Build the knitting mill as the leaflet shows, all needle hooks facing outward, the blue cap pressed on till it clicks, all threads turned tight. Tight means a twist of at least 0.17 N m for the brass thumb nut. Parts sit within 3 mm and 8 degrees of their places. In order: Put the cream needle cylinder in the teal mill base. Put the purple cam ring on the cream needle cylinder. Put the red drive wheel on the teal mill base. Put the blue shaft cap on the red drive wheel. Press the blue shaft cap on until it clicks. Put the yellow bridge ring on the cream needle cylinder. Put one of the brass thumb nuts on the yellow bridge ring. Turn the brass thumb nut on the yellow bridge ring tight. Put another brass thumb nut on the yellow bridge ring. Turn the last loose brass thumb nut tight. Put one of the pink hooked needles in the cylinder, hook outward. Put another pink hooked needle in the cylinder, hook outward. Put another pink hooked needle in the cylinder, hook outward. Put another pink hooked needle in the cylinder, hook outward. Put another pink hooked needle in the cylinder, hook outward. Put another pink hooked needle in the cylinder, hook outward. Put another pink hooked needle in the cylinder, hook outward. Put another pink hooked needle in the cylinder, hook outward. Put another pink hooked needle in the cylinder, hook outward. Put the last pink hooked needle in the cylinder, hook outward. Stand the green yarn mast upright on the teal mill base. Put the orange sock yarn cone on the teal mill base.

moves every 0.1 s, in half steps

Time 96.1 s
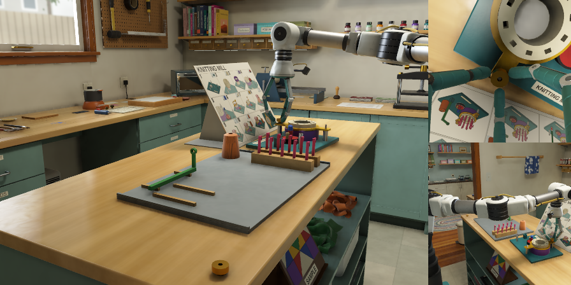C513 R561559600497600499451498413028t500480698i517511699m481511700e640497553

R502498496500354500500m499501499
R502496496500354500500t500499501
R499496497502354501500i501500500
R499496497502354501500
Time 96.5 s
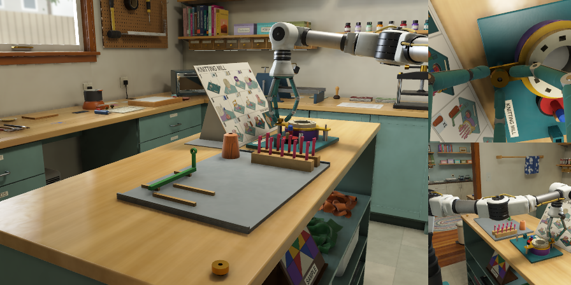C513 R561559600499600497521498402030t500479700i518511699m481511699e638498553

R499496497502354501500
R502496496500354500500
R502496496500354500500
R500496496500354500500e484492496
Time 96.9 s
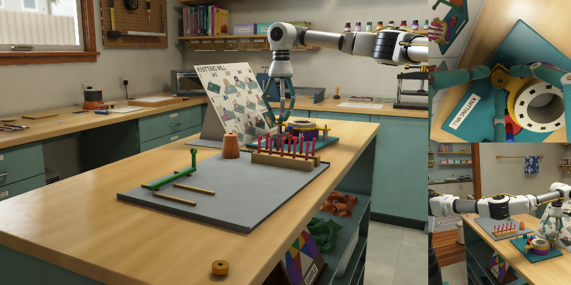C513 R562559600501600497591498458031t500479700i519511699m481511699e636498553

R500496496500354500500
R500496496500354500500
R503496495500354500500
R502498496500354500500
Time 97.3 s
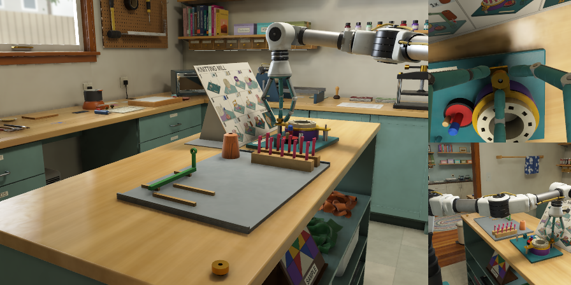C513 R561559600503600499596498528031t500479700i519511699m481511699e635496552

R503496495500354500500
R501496494500354500500
R503496495500354500500
R502496496500354500500
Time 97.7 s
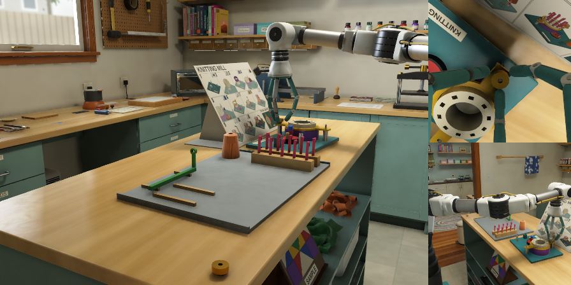C513 R561559600503600501545498589031t500479700i519511699m481511699e636496553

R502498496500354500500
R502496496500354500500
R502496496500354500500
R502496496500378500500
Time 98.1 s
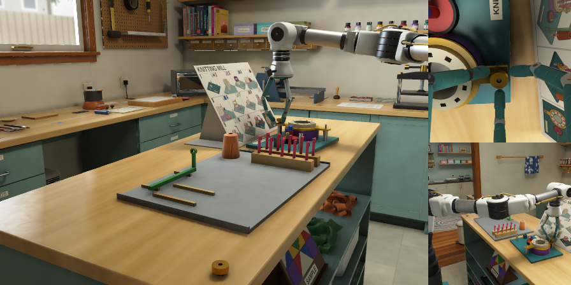C513 R561559600501600503455498589031t500479700i519511699m481511699e638497553

R502498496500422500500
R502498496
hold
Rt500505500i496498500m504498500
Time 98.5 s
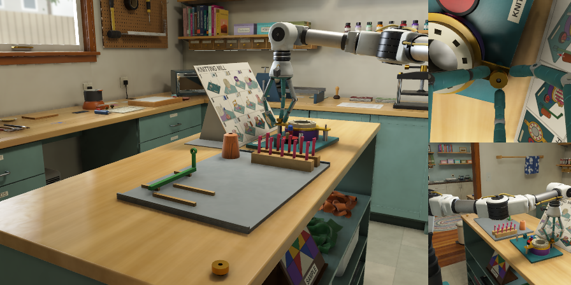C513 R561559600500600503435498576031t500479700i519511699m481511699e639497553

hold
Rt500505500i496498500m504498500
R502496496500500500500t500500499i496498500m504498500
Ri496498500m504497500
Ri496497500m499500500
Rt500507499i494496498m507496498
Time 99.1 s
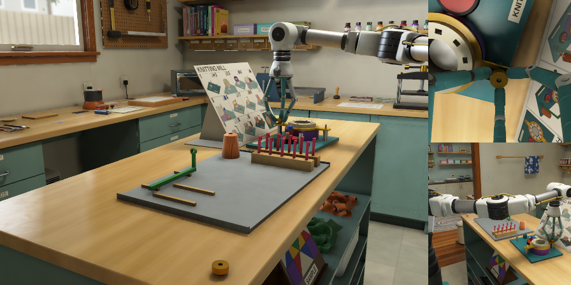C513 R561559600500600503435498576021t500482699i513508700m485509700e639497553

Rt500513497i487492494m514492494
Ri486492494m515491494
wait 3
R500496496500546500500
R500496496500592500500e484496496
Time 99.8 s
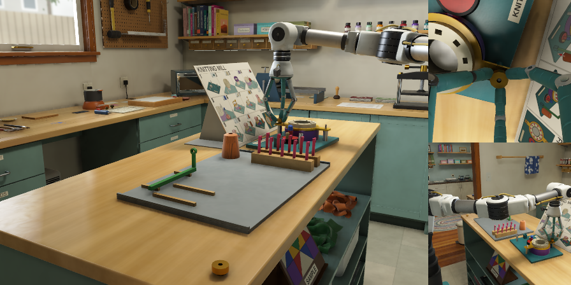C513 R562559600500600503438498579019t500484699i513508699m486509699e639497553

R499496497500630500500
R499496497500642500500
R500498496500644500500
R502496496502646501500
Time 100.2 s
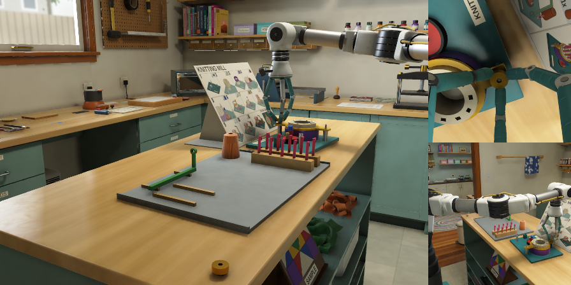C513 R562559600502600501509499600019t500484699i512508699m486509699e637496553

R502496496502646501500
R502496496502646501500t500513496i485490494m515489494
R500496496500646500500t500511496i486492494m512490495
R500496496500646500500
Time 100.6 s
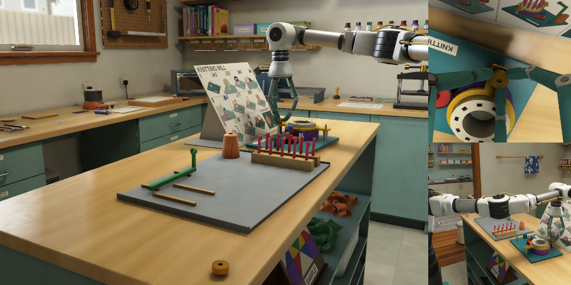C513 R562559600503600500579498561019t500484699i513508699m486510699e636497553

R500496496500646500500
R502496496500646500500
R502496496500646500500t500511496i483489493m515488494e496500500
R502496496500646500500t500513496i481488492m517487493
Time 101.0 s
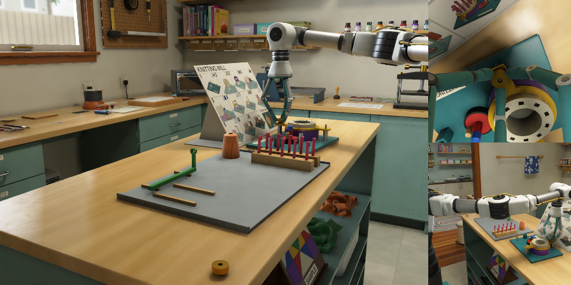C513 R562560600502600497599498484019t500485698i513508699m486509699e636497553

R502496496500646500500t500515495i479488491m519486492
R502496496500646500500t500513496i482490493m515489494
R502496496500646500500t500511497i484491494m513490495
R502496496500648500500t500512496i481490493m515489494
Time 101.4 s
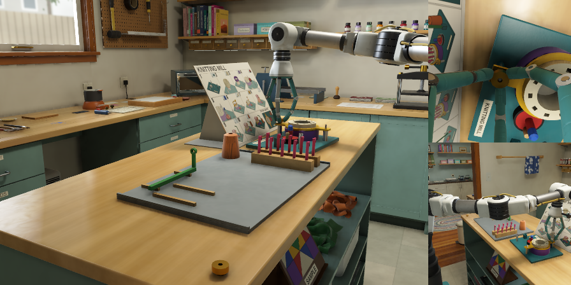C513 R562560600499600497555498417019t500485698i514508699m487509699e637497553

R500496496500648500500t500511497i483492494m513490495
R500496496500648500500t500513496i481491493m515489494
R500496496500646500500t500515495i479489492m517488493
R500496496500646500500i478489491m518487492
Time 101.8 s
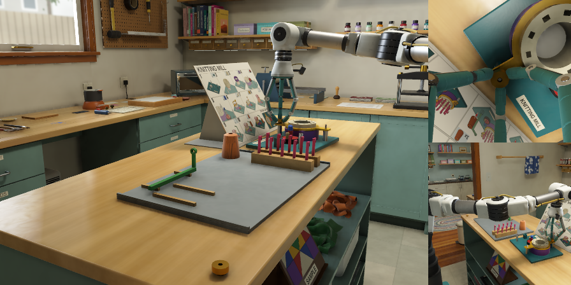C513 R562560600498600498486498401019t500484699i514508699m487509699e639498553

R500496496500646500500e500498500
R500496496500646500500t500516494
R500496496500646500500
R500496496500646500500
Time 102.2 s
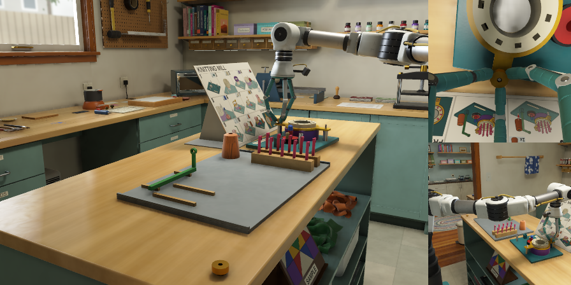C513 R562560600497600500418498443018t500484699i513508699m487509699e641498553

R500496496500646500500
R500496496500640500500
R500496496500602500500
hold
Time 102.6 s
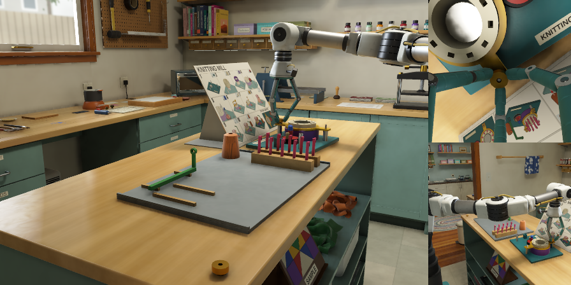C513 R562560600499600502402498519018t500484698i512508699m487509699e640498553

Rt501511497i487493495m512492496
Rm512492495
Ri487492495
Rt501512496
Rt500506498i494496498m506496498
R501498498t500501500i500501500m500500501
R503498499500476500500t500499500i501501500m499500500
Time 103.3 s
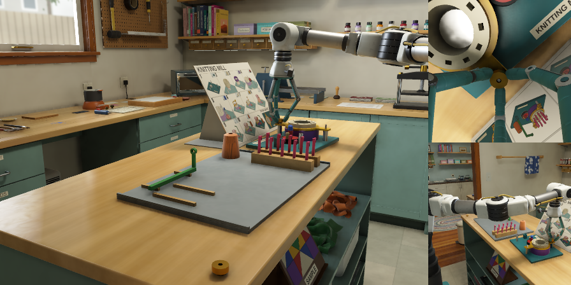C513 R562560600499600502406498534019t500483699i512508699m486509699e640498553

R503498499500432500500t500498500i501501500m499501500
R503498499500390500500t500498500i501501500m498501500
R504498497500366500500t500498500i502501500m498502500
R504498497500358500500t500498500i503501500m498501500
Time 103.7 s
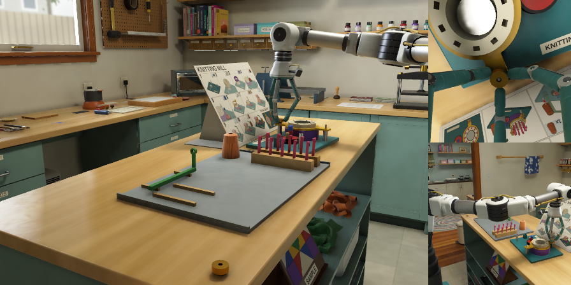C513 R561560600498600501400498496024t500481699i514511700m484510700e640498553

R504498497500356500500e495496497
R501496498500354500500i503501500m498501500
R501496498502354501500i502500500m499500500
R500496496502354501500m499500500
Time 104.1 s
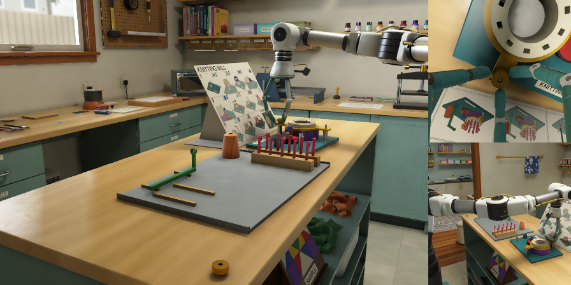C513 R562560600498600499442498419030t500479699i518511700m482511700e640497553

R502498496500354500500
R502496496500354500500i501500500
R501496498500354500500t500499501
R499496497500354500500
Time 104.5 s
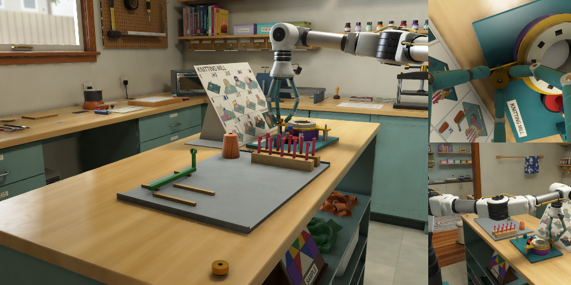C513 R562560600499600497520498402030t500479699i519511700m481511700e638497553

R499496497500354500500
R500496496500354500500
R500496496500354500500
R502496496500354500500
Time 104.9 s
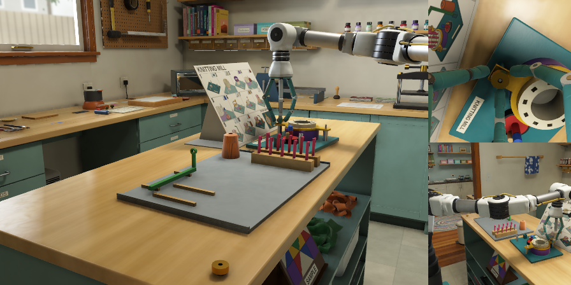C513 R562560600501600497580498440031t500478700i519511700m481511700e636497553

R502496496500354500500
R502498496499354502500
R500496496499354502500
R500496496499354502500
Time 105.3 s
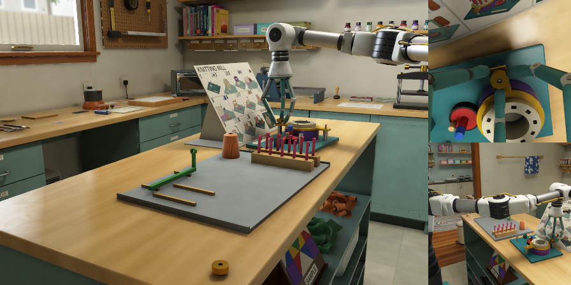C513 R562560600503600498596498527031t500478700i519511700m481511700e635497552

R500496496500354500500
R503496495500354500500e500496500
R503496495500354500500
R503496495500356500500
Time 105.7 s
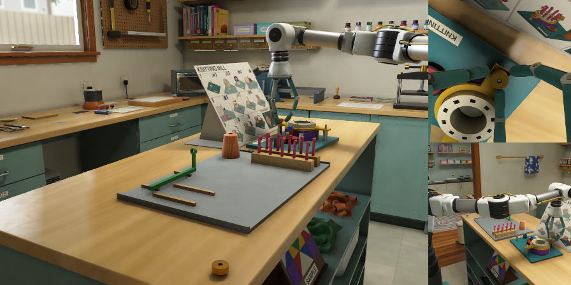C513 R562560600503600501545498589031t500478700i519511700m481511700e636497553

R502496496499356502500
R502498496500354500500
R504498497500354500500
R502498496500378500500
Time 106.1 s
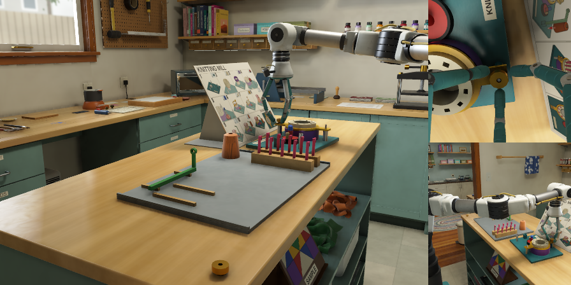C513 R562560600501600502466498594031t500478700i519511700m481511700e638497553

R502496496500422500500
hold
hold
Rt500506500i496497500m505497500
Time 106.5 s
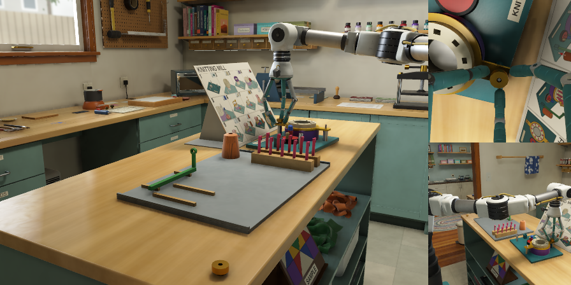C513 R562560600501600503436498577031t500478700i519511700m481511700e639497553

hold
Rt500506500i496497500m505497500
Rt500501500i495497500m505497500
Rt500503499i499499499m501499499
Rt500509497i492495497m509495497
Rt500515494i484491493m516491493
Rt500519493i479488491m521487491
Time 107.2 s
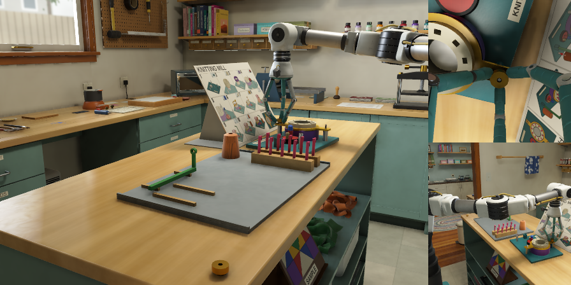C513 R562560600501600503436498577019t500484700i514508699m487508700e639497553

hold
Ri481487492
Rt500512496i487490495m514491494
hold
Ri488490495
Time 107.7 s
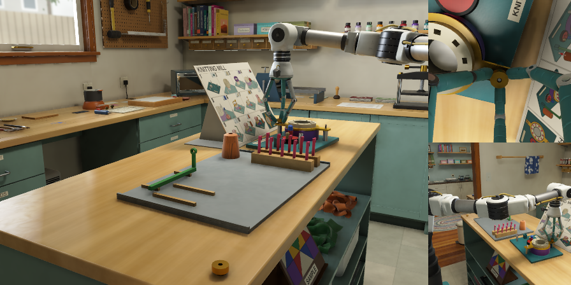C513 R562560600501600503436498577018t500484699i514509699m488508699e639497553

Rt500513496
R502496496500508500500
R500496496500546500500
R500496496500590500500
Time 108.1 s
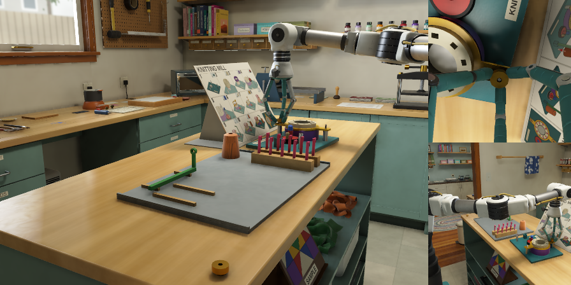C513 R562560600501600503441498581018t500484699i514508699m488508699e639497553

R500496496500624500500
R500496496502640501500i486492495m512489494e483496498
R500496496502644501500i485492494m513488494
R499496497502646501500t500515495i483490493m515486493
